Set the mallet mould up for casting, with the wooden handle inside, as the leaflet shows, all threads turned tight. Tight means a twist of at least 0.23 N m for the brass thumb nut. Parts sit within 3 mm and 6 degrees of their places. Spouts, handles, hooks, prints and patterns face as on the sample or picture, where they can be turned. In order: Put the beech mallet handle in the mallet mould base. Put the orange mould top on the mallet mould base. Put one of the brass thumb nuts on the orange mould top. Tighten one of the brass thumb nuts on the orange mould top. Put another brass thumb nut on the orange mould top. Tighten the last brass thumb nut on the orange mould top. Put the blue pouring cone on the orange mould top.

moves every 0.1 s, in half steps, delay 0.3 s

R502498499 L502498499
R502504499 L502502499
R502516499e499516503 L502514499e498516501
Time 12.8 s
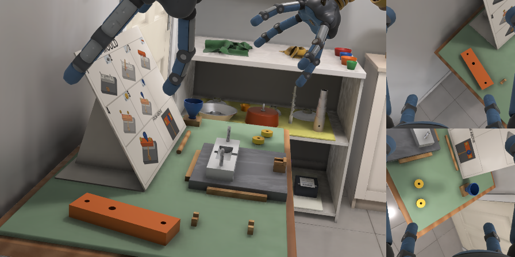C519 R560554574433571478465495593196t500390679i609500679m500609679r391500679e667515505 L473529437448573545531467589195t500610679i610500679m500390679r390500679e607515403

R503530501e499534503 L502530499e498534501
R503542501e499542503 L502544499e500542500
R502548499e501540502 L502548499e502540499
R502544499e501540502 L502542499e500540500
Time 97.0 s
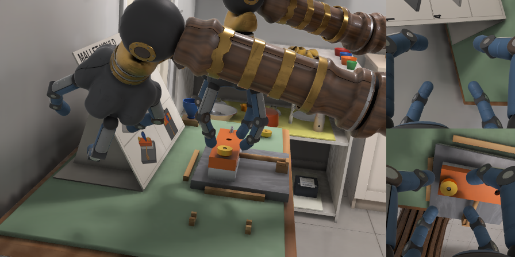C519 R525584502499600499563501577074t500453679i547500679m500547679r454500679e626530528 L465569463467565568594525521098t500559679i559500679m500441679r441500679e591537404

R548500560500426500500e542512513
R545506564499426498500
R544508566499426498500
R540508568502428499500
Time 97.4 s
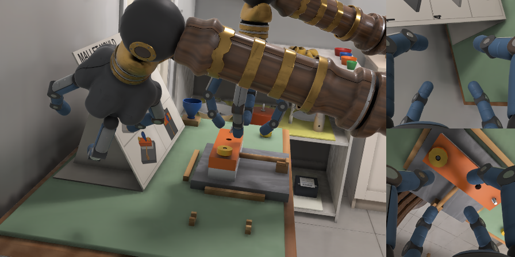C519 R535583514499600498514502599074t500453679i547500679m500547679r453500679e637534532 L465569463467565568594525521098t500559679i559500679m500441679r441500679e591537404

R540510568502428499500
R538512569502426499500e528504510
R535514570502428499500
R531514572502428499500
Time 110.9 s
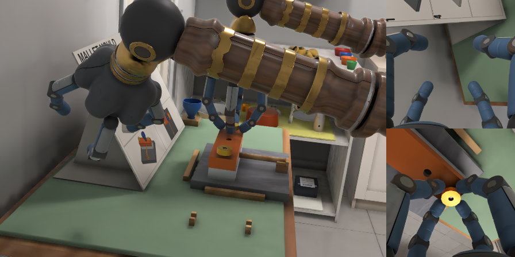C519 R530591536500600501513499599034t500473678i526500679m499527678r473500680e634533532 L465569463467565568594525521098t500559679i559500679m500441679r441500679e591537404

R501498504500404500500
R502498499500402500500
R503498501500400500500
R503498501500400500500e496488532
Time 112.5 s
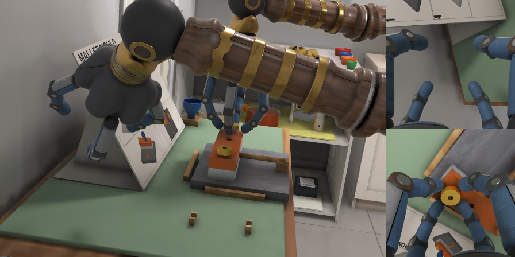C519 R530591537500600501492500400040t500471678i530500679m500530678r470500679e632522561 L465569463467565568594525521098t500559679i559500679m500441679r441500679e591537404

R501496502498398501500
R503498501497400499500
R502498499499400498500e471450546
R499498498500400500500
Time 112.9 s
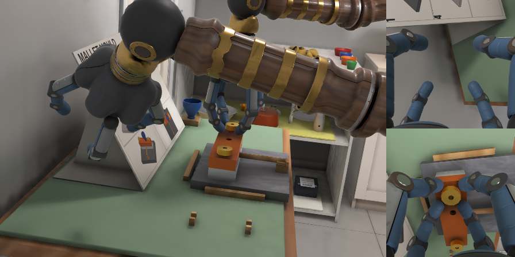C519 R530591537499600501565501424040t500471678i530500679m500530678r470500679e629515571 L465569463467565568594525521098t500559679i559500679m500441679r441500679e591537404

R500498500498400501500
R502498499498412501500
R504496499500432500500
R504498499500458500500
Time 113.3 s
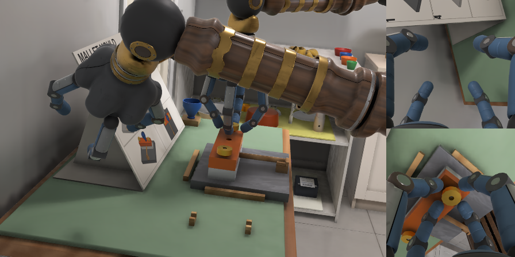C519 R530591537500600501598500482040t500471678i530500679m500530678r470500679e625507579 L465569464467565568594525521098t500559679i559500679m500441679r441500679e591537404

R502498499498482501500
hold
hold
R502498499500502500500i499500500r502500500
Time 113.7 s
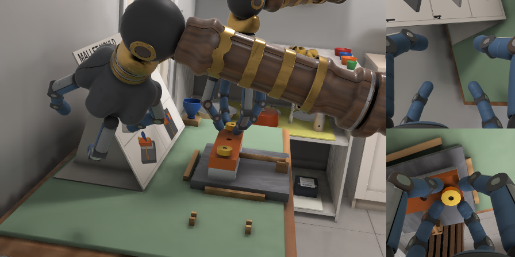C519 R530592537500600500593500536040t500471678i530500679m500530678r470500679e621499584 L465569463467565568594525521098t500559679i559500679m500441679r441500679e591537404

R502498499500508500500t500504501i494500500m500496501r506500500
R502498499500516500500
R502500499500534500500t500505500i494500500m500495500r507500499
R502500499500556500500t500506499i494500499m500494499r507500499
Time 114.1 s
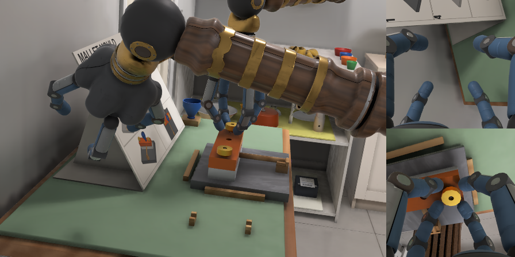C519 R530591537500600500594500535039t500471679i530500679m500530679r471500679e621500584 L465569463467565568594525521098t500559679i559500679m500441679r441500679e591537404

R502500499500580500500t500506500i494500500m500494500r506500500
R503498501500596500500t500505500i499500500m500499500r501500500
R503500501500602500500t500501499i496501498m499496498r504500498
R502502499500604500500t500504497i491501495m499491495r510500495
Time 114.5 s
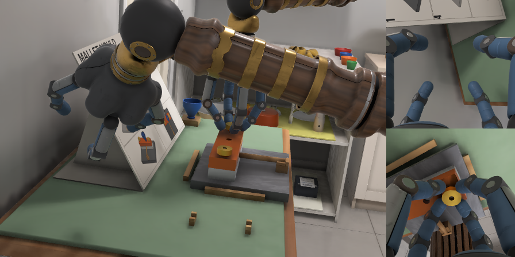C519 R530591537500600500600500502028t500478679i524500680m500525680r477500680e624505580 L465569463467565568594525521098t500559679i559500679m500441679r441500679e591537404

R504500499502604499500t500507495i486501492m499486492r515499492
R504500499502604499500t500509495i485501492m499485492r515499492
R504498499503604501500
R504498499501604502500m499487494
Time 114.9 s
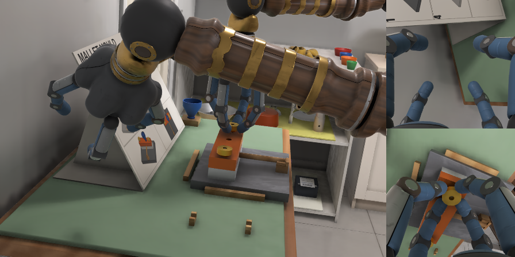C519 R530591537500600499571500430026t500479679i523499679m501524679r478501680e629515570 L465569463467565568594525521098t500559679i559500679m500441679r441500679e591537404

R501498497500604500500m500487494
R503498497500604500500
R503498497502604499500e502520456
R501498497502604499500
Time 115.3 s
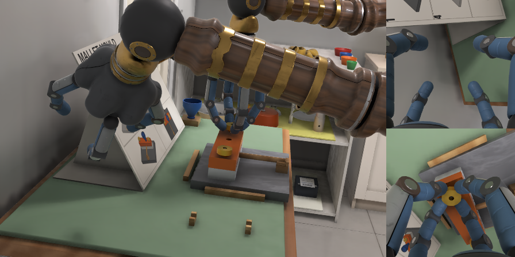C519 R530592537499600500499499400025t500479678i522499679m500523679r479500679e633524559 L465569463467565568594525521098t500559679i559500679m500441679r441500679e591537404

R501498497500604500500
R501498497501604502500
R501498497501602502500
R501498497500600500500e495506476
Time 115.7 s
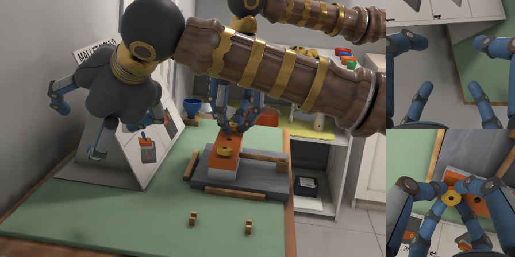C519 R531592537500600500427500432025t500479678i522499679m500523679r479500679e634529548 L465569463467565568594525521098t500559679i559500679m500441679r441500679e591537404

R500498496500598500500
R501498497501598502500
R501498497501600502500
R499498498500600500500
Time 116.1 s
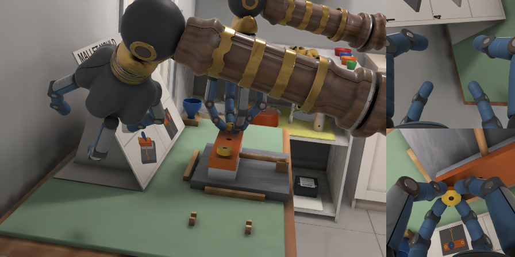C519 R531592537500600500400500504025t500479678i522499679m500523679r478500679e635531541 L465569463467565568594525521098t500559679i559500679m500441679r441500679e591537404

R499498498500598500500
R499498498501598502500e494500490
R499498498501598502500
R500498500501600502500
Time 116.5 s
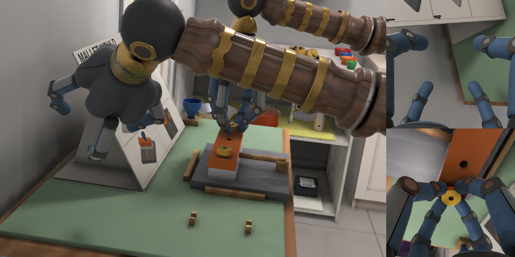C519 R531592537500600500424500565025t500479678i522499679m500523679r478500679e635532536 L465569463467565568594525521098t500559679i559500679m500441679r441500679e591537404

R500498500500598500500
R500498500500596500500
R500498500501594502500
R500498500501594502500
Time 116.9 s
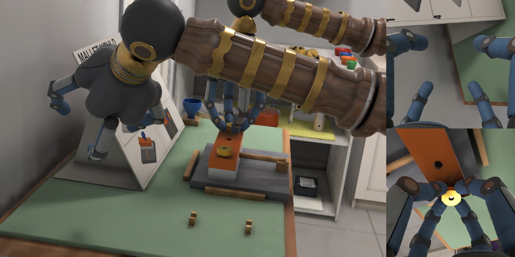C519 R531592537500600500500500600025t500479678i522499679m500523679r478500679e634533532 L465569463467565568594525521098t500559679i559500679m500441679r441500679e591537404

R500498500501596502500
R500498500501596502500e497500497
R501498502500592500500
R503498501500578500500
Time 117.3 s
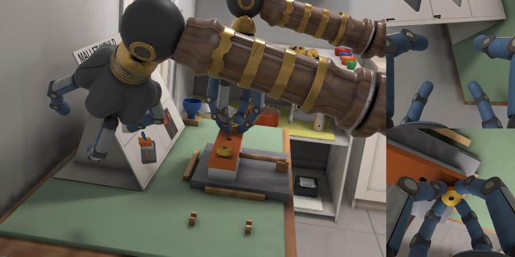C519 R530592537500600500567500574025t500479678i522499679m500523679r478500679e634533529 L465569463467565568594525521098t500559679i559500679m500441679r441500679e591537404

R502498499501560502500
R502498499501534502500
hold
hold
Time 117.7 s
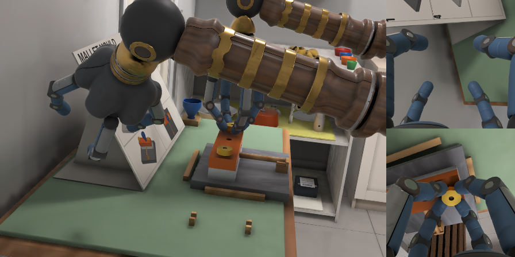C519 R530592537500600500598500518025t500479678i522499679m500523679r479500679e634534527 L465569463467565568594525521098t500559679i559500679m500441679r441500679e591537404

R503498501500494500500t500507497i489500495m500489495r512500494
R503498501500486500500t500502499i496500498m500496498r505500498
R503498501500466500500t500499500i501500500m500501500r499500500
R502498499500444500500i501500500
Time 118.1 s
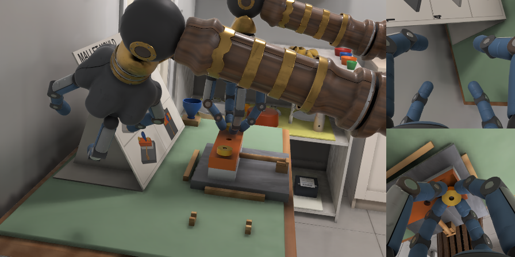C519 R530592537500600500600500509025t500479678i522499679m500523679r479500679e634534527 L465569463467565568594525521098t500559679i559500679m500441679r441500679e591537404

R502500499500424500500t500498500i502500500m500502500r498500500
R503500501500410500500t500498500m501502500r498500500
R503498501500406500500t500495500i505499500m501505500r494501500
R502498499500406500500t500494500i505500499m501505499r494501499e497494520
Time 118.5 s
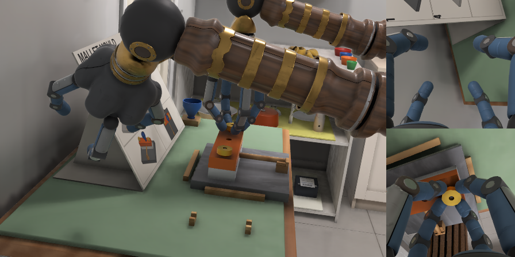C519 R530592537500600500591500541028t500478679i524500679m500525679r477500679e634534528 L465569463467565568594525521098t500559679i559500679m500441679r441500679e591537404

R503498501500404500500
R505500502500402500500m500501500
R504500499500402500500
R504498500500402500500
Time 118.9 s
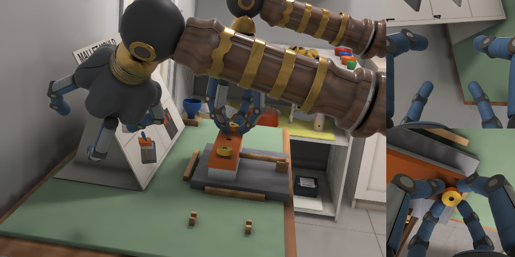C519 R530592537500600501541499591038t500472679i529500679m501530679r472500679e634533531 L465569463467565568594525521098t500559679i559500679m500441679r441500679e591537404

R504498500499400498500
R503498501499400498500e494492528
R503498501500402500500
R503498503500402500500
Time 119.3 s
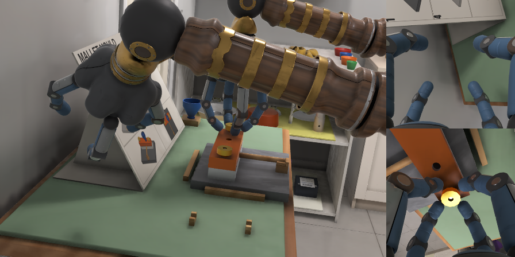C519 R530592537500600501475499597040t500471679i530500678m501530679r470500679e635533533 L465569463467565568594525521098t500559679i559500679m500441679r441500679e591537404

R502498499500400500500
R503498501500400500500
R503498501499402498500e493488535
R501498502500402500500
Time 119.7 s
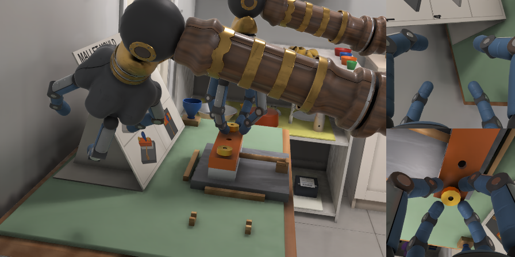C519 R531592537500600501415499552040t500471679i530500678m501530679r470500679e635532537 L465569463467565568594525521098t500559679i559500679m500441679r441500679e591537404

R501500502500402500500
R503498501500400500500e492484540
R503498501499396498500
R503498501499396498500
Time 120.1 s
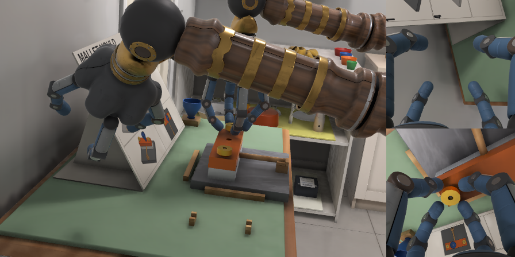C519 R530592537499600501405500469040t500471679i530500678m501530679r470500679e635530545 L465569463467565568594525521098t500559679i559500679m500441679r441500679e591537404

R502498499500396500500
R502498499498396501500e489474552
R503498501498396501500
R503498501500396500500
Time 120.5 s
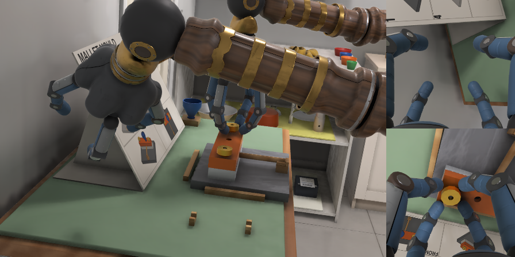C519 R530592537500600501456500410040t500471679i530500678m501530679r470500679e634526554 L465569463467565568594525521098t500559679i559500679m500441679r441500679e591537404

R500498500500398500500
R500498500500398500500
R502498499500396500500
R502496499499396498500
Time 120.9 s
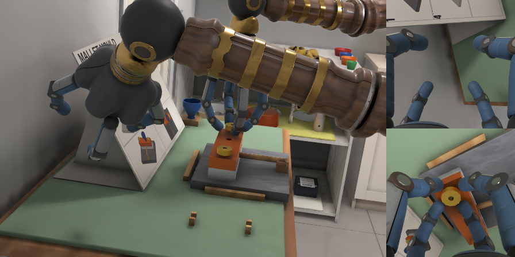C519 R530592537499600501534501406040t500471679i530500678m501530679r470500679e631519566 L465569463467565568594525521098t500559679i559500679m500441679r441500679e591537404

R502496499499396498500
R502498499498396501500
R502498499498400501500
R503498501500418500500
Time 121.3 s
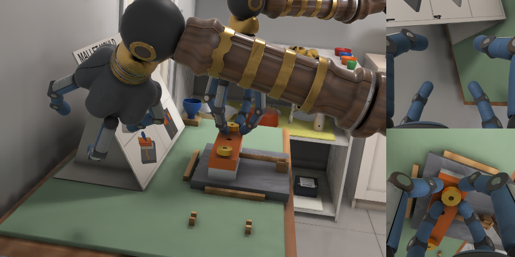C519 R530592537500600501592500460040t500471679i530500678m501530679r470500679e626509577 L465569463467565568594525521098t500559679i559500679m500441679r441500679e591537404

R502498499500442500500
R502498499497470499500
R502498499497490499500
R502498499
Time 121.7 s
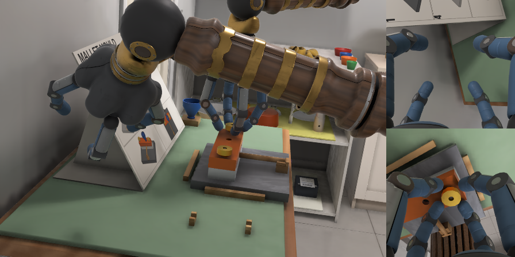C519 R530592537500600501596500527040t500471679i530500678m501530679r470500679e622501583 L465569464467565568594525521098t500559679i559500679m500441679r441500679e591537404

hold
R502498499500502500500t500502500i498500500m499497500r502500500
R502498499500506500500t500505500i496500500m499495500r504500500
R502498499500516500500m500494499r504500500
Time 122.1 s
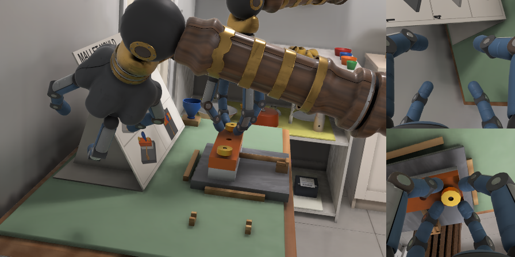C519 R530592537500600500593500536040t500471679i530500678m501530679r470500679e621500584 L465569463467565568594525521098t500559679i559500679m500441679r441500679e591537404

R504500499501536502500t500505500i496500500m500494499r505500500
R502500499501556502500t500505500i496500500m500495500r505500500
R502498499500578500500t500505500i496500500m500501500r505500500
R502498499500596500500t500499500i496500500r502500500
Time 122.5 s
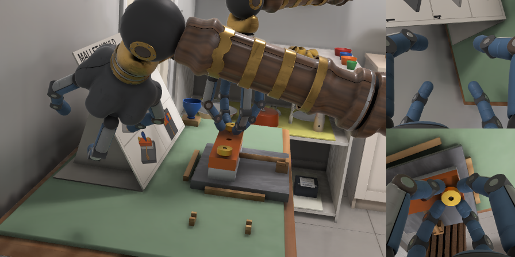C519 R530592537500600500598500521030t500476679i526500679m500525679r474500679e623503582 L465569463467565568594525521098t500559679i559500679m500441679r441500679e591537404

R503500501500602500500t500502499i499500500m499497499
R503500501500604500500t500505497i495500497m499491497r507499497
R502500499502604499500t500509496i490501494m499486494r512499494
R502500499502604499500t500510495i487501493m499484492r515499492
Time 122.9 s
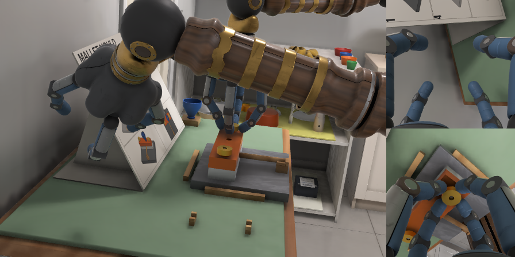C519 R530592537500600499593500464030t500477679i524500679m501526679r476501680e626509577 L465569463467565568594525521098t500559679i559500679m500441679r441500679e591537404

R502500499503604501500m499485493
R504498499503602501500i488500494r513500493
R504498499501602502500e507524454
R502498499500604500500m500486493
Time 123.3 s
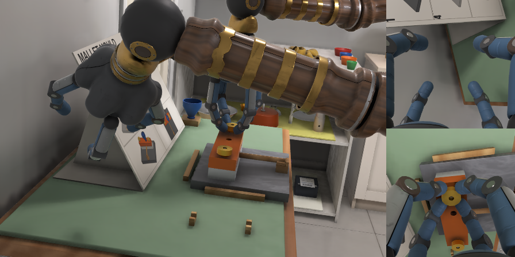C519 R530592537500600500529500404026t500479679i523500678m501524679r478500679e632521563 L465569463467565568594525521098t500559679i559500679m500441679r441500679e591537404

R502498499500604500500
R501498497500604500500
R501498497502604499500
R501498497502602499500
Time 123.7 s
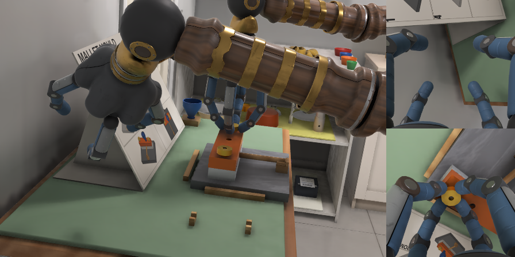C519 R531592537500600500451499413025t500478679i523500678m501523679r478500679e634526553 L465569463467565568594525521098t500559679i559500679m500441679r441500679e591537404

R501498497501602502500e500510472
R501498497501602502500
R501498497500602500500
R502498499500600500500
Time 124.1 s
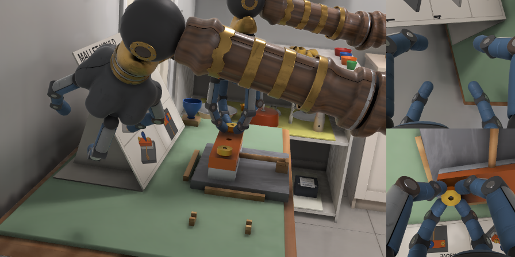C519 R531592537500600500406500465025t500478679i523500678m500523679r477500679e634529545 L465569463467565568594525521098t500559679i559500679m500441679r441500679e591537404

R501498497501598502500
R501498497501598502500
R502498499500598500500
R500498500500598500500m502487493r513501493e493500492
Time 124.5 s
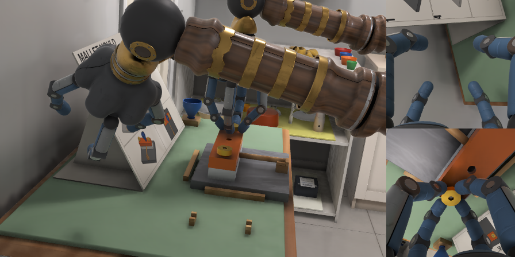C519 R531592537500600500413500550025t500478679i522500678m500523679r477500679e635532537 L465569463467565568594525521098t500559679i559500679m500441679r441500679e591537404

R500498500500598500500
R500498500501598502500
R500498500501600502500
R500498500500600500500
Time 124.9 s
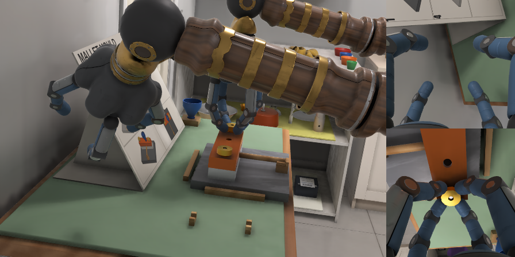C519 R531592537501600500471500596025t500478679i522500678m501523679r477500679e634533534 L465569463467565568594525521098t500559679i559500679m500441679r441500679e591537404

R500498500500598500500
R500498500501598502500
R502498499501598502500e498500494
R503498501500596500500
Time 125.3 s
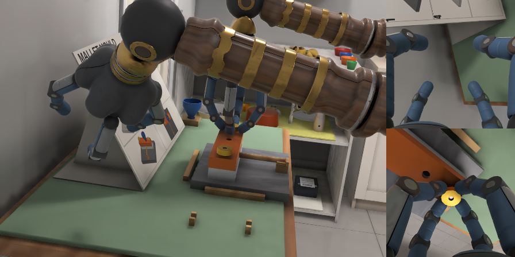C519 R530592537501600500546500589025t500479679i523500678m501524679r477500678e634533530 L465569463467565568594525521098t500559679i559500679m500441679r441500679e591537404

R501498502500590500500
R503498501500574500500
R503498501501552502500
R502498499501526502500
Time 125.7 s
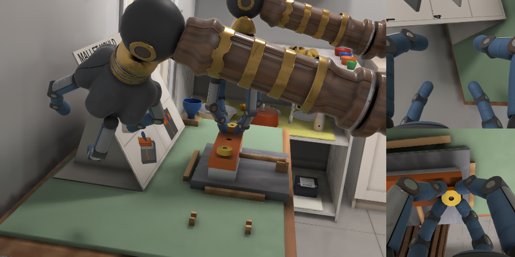C519 R530592537500600500590500543025t500479678i523500678m501524678r477501678e634533529 L465569463467565568594525521098t500559679i559500679m500441679r441500679e591537404

hold
hold
R503498501500494500500t500506497i492500496m500491496r508500496
R503498501500484500500t500501499i498500499m500498499r502500499
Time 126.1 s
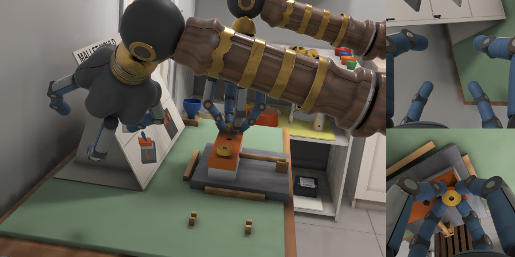C519 R530592537499600500599501511025t500479678i523500678m501524679r478501678e634534527 L465569463467565568594525521098t500559679i559500679m500441679r441500679e591537404

R503498501500464500500t500499500i501500500m500501500r499500500
R503498501500444500500t500499500i502500500m501501500r499500500
R503500501500424500500t500498500i502500500m501502500r498501500
R504500500500408500500t500497500i503500500m501502500r498501500
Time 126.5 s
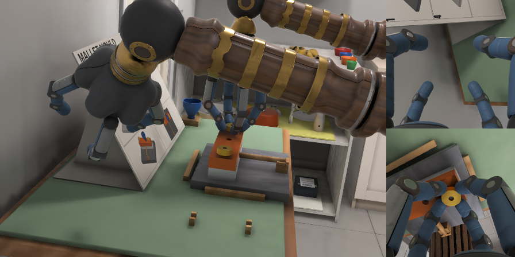C519 R530592537500600500598500521027t500478679i523500678m501525679r477500679e634534527 L465569463467565568594525521098t500559679i559500679m500441679r441500679e591537404

R504498499500402500500t500494500i505500500m500505500r495500500e497496520
R502498499500402500500i504500500m499503500
R503498503500402500500
R504498500500402500500i501500501
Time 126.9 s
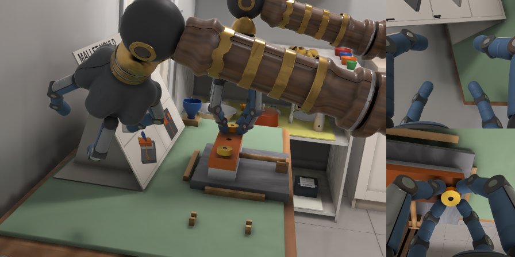C519 R530592536500600500560500580034t500474679i527500678m501527679r474501679e634533530 L465569463467565568594525521098t500559679i559500679m500441679r441500679e591537404

R502498499500402500500t500499500
R502498499500402500500
R503500501500400500500e495494526
R503500501500400500500
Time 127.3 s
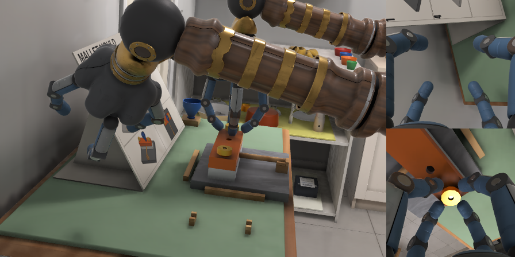C519 R530592537500600500488499599039t500471679i530500679m500529679r471500679e635533532 L465569463467565568594525521098t500559679i559500679m500441679r441500679e591537404

R503498503500402500500
R503498501499402498500
R503498501499402498500
R503498501500402500500e497490529
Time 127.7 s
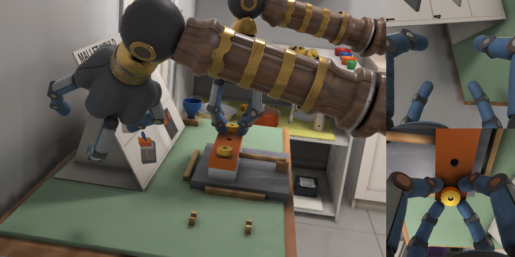C519 R531592537499600501423499563040t500470679i530500679m500529679r471500679e635532536 L465569463467565568594525521098t500559679i559500679m500441679r441500679e591537404

R502498499500402500500
R503498501500400500500
R503498501500398500500
R503498501500396500500e494484543
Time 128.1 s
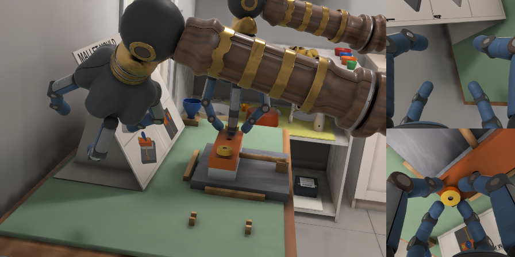C519 R531592537500600501400500502040t500470679i530500679m500529679r471500679e635531540 L465569463467565568594525521098t500559679i559500679m500441679r441500679e591537404

R502498499500396500500
R501498502500398500500
R503498501499398498500
R503498501499396498500e487472553
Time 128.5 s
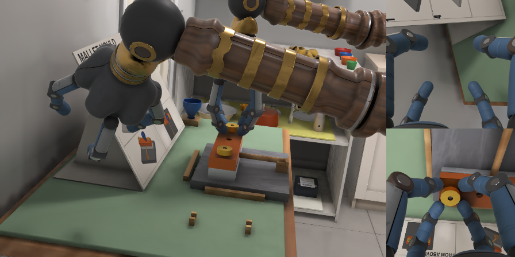C519 R530592537499600501436500423040t500470679i530500679m500529679r471500679e635528550 L465569463467565568594525521098t500559679i559500679m500441679r441500679e591537404

R501498502498396501500
R502498499498398501500
R502498499500398500500
R502498499500396500500
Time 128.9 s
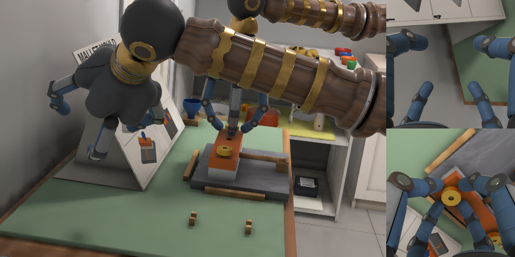C519 R530592537500600500511500401040t500470679i530500679m500529679r471500679e633523560 L465569463467565568594525521098t500559679i559500679m500441679r441500679e591537404

R502498499500398500500
R502498499500398500500
R502498499497396499500
R502496499497396499500
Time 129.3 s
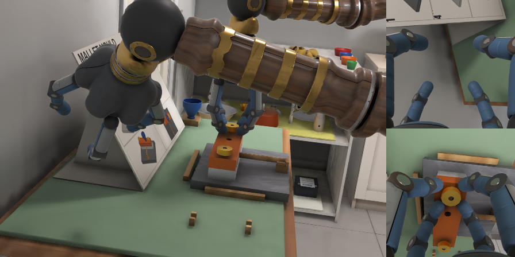C519 R530592537500600501573501431040t500470679i530500679m500529679r471500679e630517569 L465569463467565568594525521098t500559679i559500679m500441679r441500679e591537404

R503496501500406500500
R502498499500426500500
R502498499498450501500
R502498499498476501500
